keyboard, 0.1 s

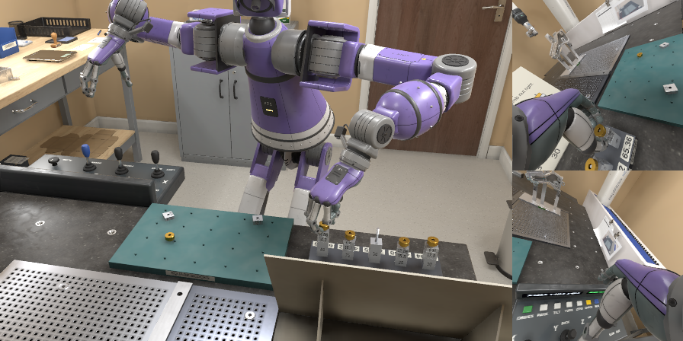R -409 422 1243, 0 100 0, -73 0 -68, 96, tips 15 -12 123, 21 106 124, 4 106 125, -13 107 122. L 139 587 825, 1 100 1, 79 -1 61, 27, tips 15 -26 124, 24 -68 125, 7 -68 125, -10 -40 66. Camera 695, -1 48 87, 100 1 0

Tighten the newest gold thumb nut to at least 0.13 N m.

L> q9 x1
